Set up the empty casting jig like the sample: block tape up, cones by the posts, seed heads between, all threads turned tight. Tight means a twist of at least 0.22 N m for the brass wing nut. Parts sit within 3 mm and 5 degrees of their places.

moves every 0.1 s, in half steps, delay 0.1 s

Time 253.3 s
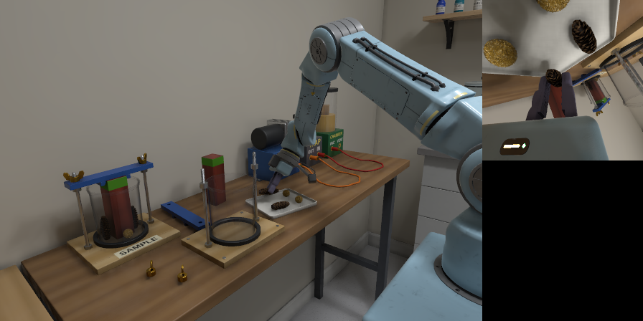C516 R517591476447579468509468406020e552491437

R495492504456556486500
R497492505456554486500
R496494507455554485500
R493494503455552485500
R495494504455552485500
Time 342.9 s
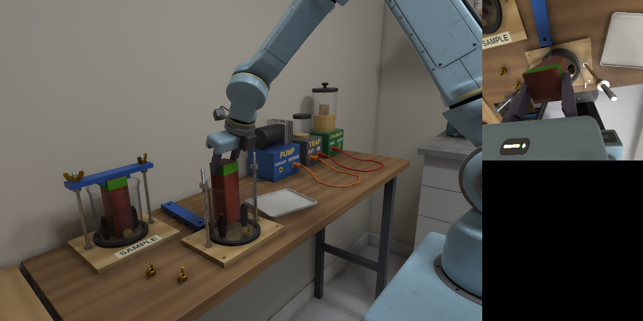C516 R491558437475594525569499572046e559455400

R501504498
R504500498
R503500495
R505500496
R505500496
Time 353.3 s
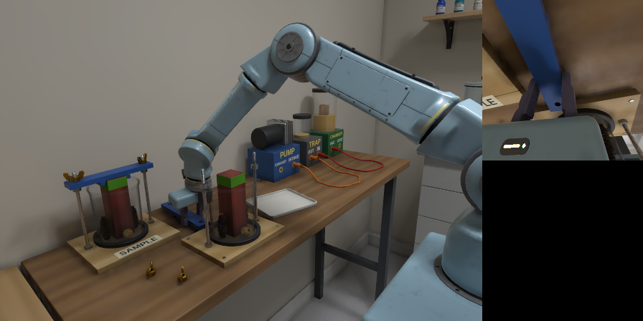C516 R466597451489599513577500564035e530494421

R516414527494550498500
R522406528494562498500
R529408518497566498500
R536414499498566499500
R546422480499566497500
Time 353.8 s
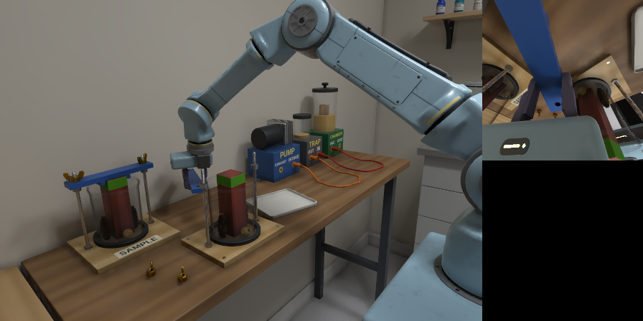C516 R471574457496599513597501523035e535482416

R558432461499568497500
R564440448501566498500
R568442442502564497500
R567446440504562498500e534440429
R557456448504552498500
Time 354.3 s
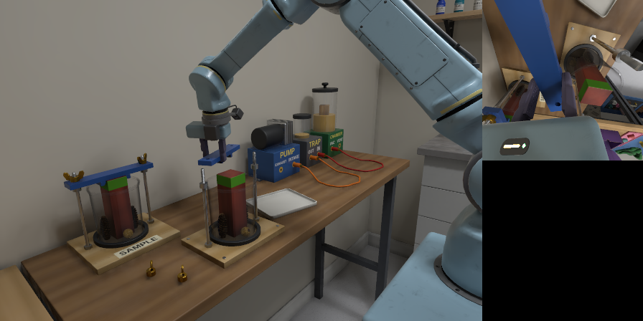C516 R487555446506599513592499460035e544464402

R546464458504542498500
R529476476502528497500
R515488488501514498500
R506496494501506498500
R503498495
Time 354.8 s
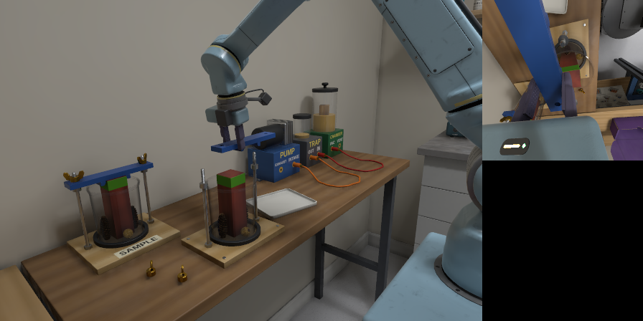C516 R498547437512599512573500431035e550456391

R501500498500500500500
hold
hold
hold
hold
R490500482
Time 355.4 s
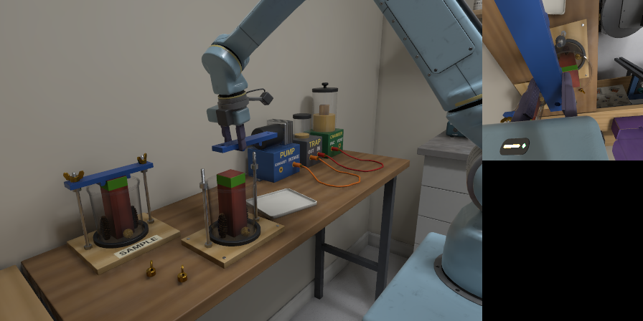C516 R498547436512598512572500431035e551455390

R480502464
R476504456
R476506456
R476506456
R476504456
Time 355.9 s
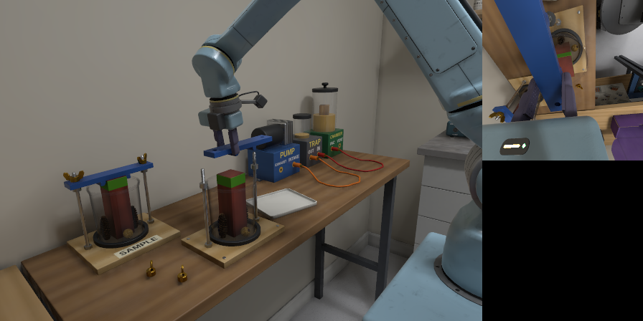C516 R493548428512598512572500431035e549455387

R478504460498502499500
R481506467
R487508480
R495510492
R500512500
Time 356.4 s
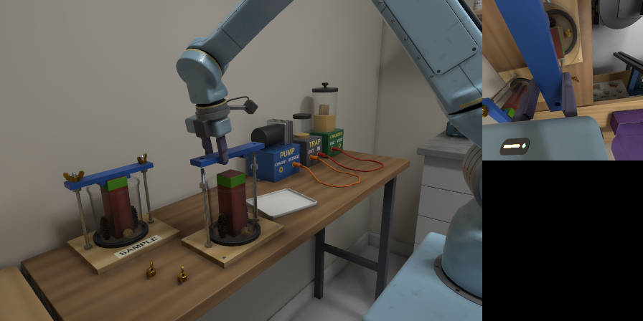C516 R488549418513598512572499430035e545456384

R500514500
R500514500
R500512500
hold
hold
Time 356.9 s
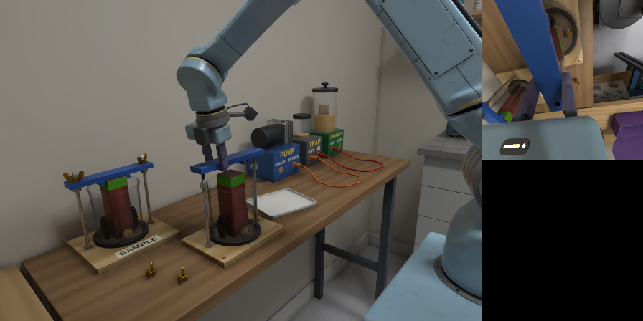C516 R488553418513599512572499430035e544458384

hold
R500510500
R500520500
R500524500
R500522500
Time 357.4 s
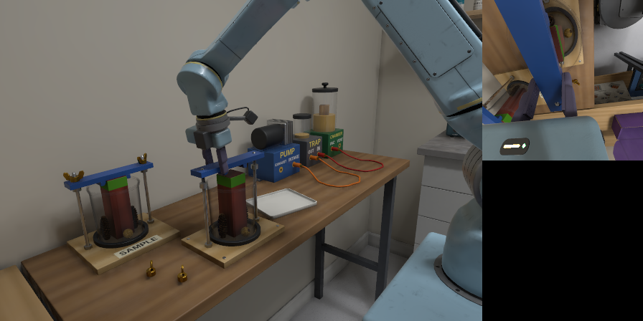C516 R488555418513599512571499430035e543458385

R500516500
R500512500
hold
hold
hold
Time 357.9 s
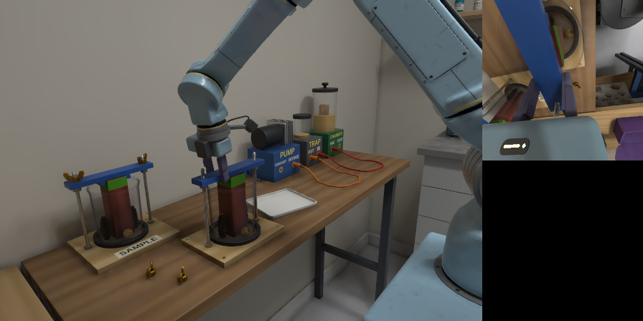C516 R488559418513598512571499430035e541460386

R500502500500500500513
hold
hold
hold
hold
R502500497
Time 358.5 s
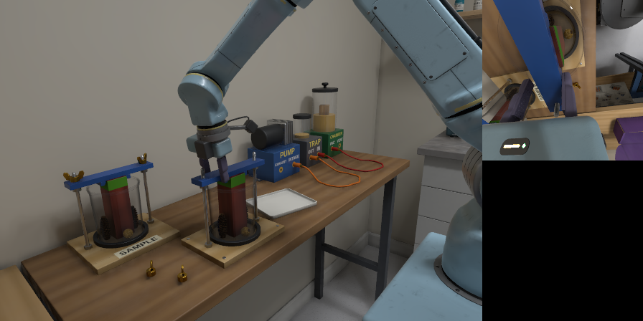C516 R488560418513598512571499430048e541460386

R506500494
hold
hold
hold
R500470500
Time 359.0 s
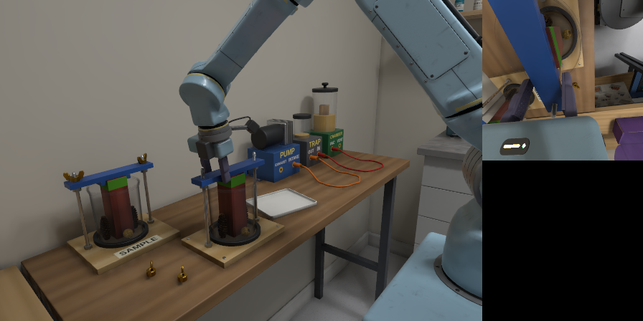C516 R489560417513598512571499430048e542459385

R493442496500498500488
R469438478497490501500
R439452458494480501500
R416474446492470502500
R410496440488462504500
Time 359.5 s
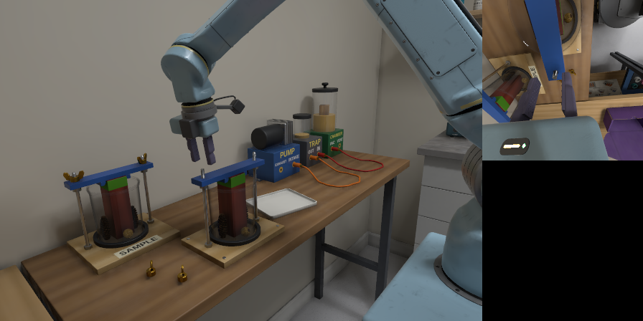C516 R482548412511599511577498436036e543457383

R412528441487452506500
R418554446487448509500
R434578455490452508500
R448594467491460506500
R466604478494474506500e451554514
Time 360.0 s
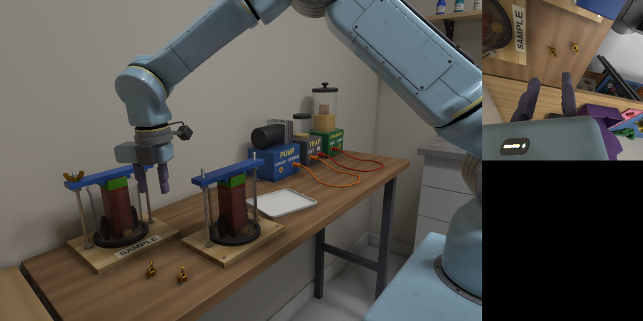C516 R458560396503600503598498478036e530469385

R483610489497488505500e456550510
R493602496499494502500
R497586498
R498558499499498502500
R498532499
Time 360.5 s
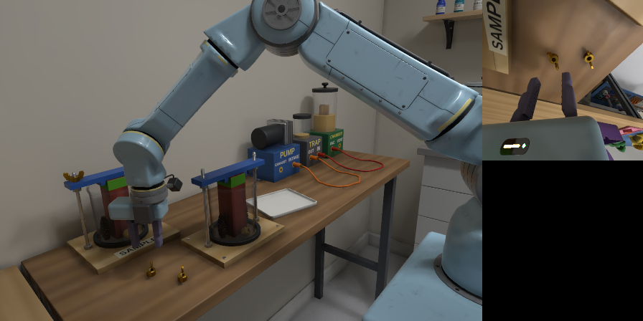C516 R454586394501600500599499488036e518483388

R500514500
R500506500
R500502500
hold
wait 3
R496520502500498500491
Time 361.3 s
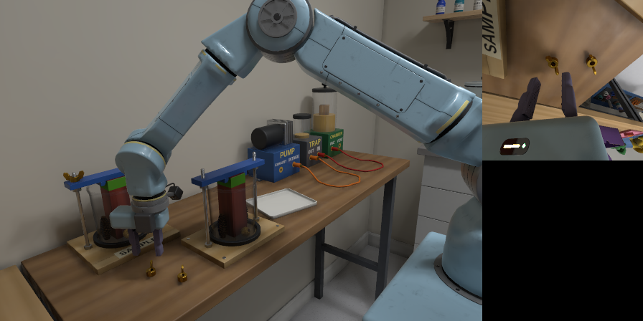C516 R454589394500600500599500489036e516485389

R492540502
R492546502500498500500
R494540501
R496528500
R496518500
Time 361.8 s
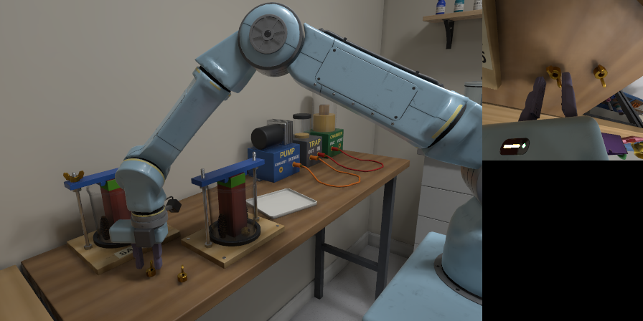C516 R453598394500600500600500490027e513491390

R497508501
hold
hold
R500500500500500500486
hold
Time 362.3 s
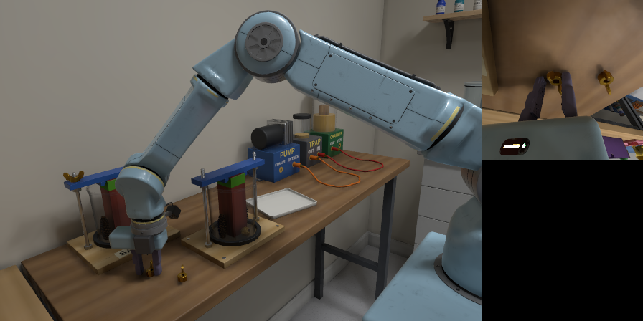C516 R452600394500600500600500490027e512493390

hold
hold
R500498500500500500492
hold
R500500500
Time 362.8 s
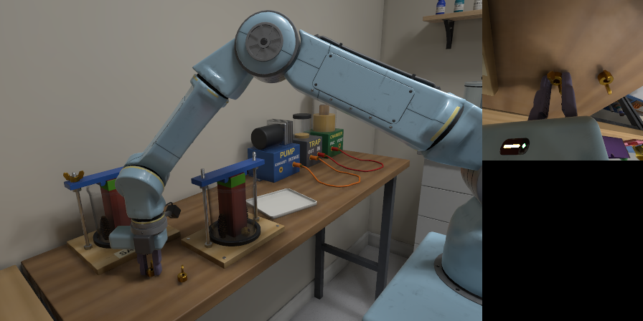C516 R452600394500600500600500490017e512493390

hold
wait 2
R500474500
R500446500
R502422501
R503406502
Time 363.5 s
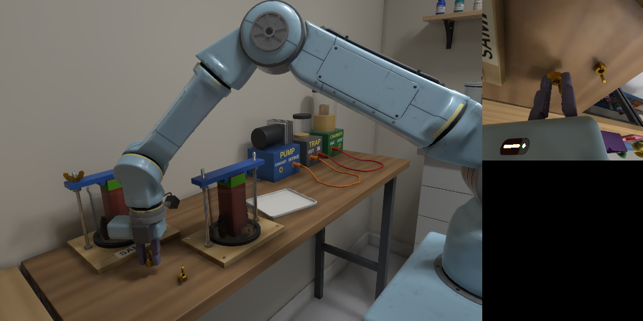C516 R452592394500600500600500490017e514490390

R505396503
R507394504
R512396508
R522400514
R537406524
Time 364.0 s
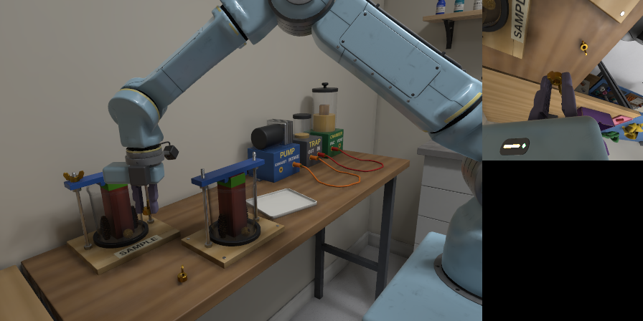C516 R454564396500600500600500490017e524475388

R552418533
R566438542
R574458547
R571480548e553466503
R560498540e539476501
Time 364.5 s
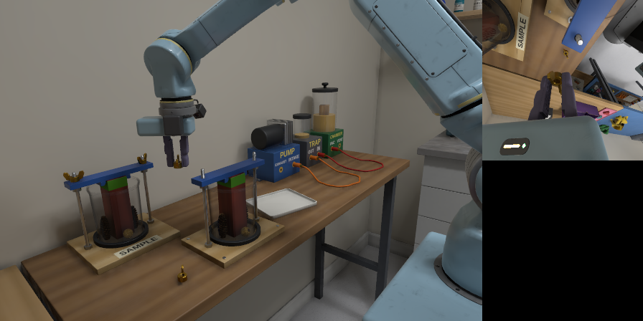C516 R471546406500600500600500490017e541461390

R539504525e526488504
R522502514e514494504
R510502506
hold
R501500503
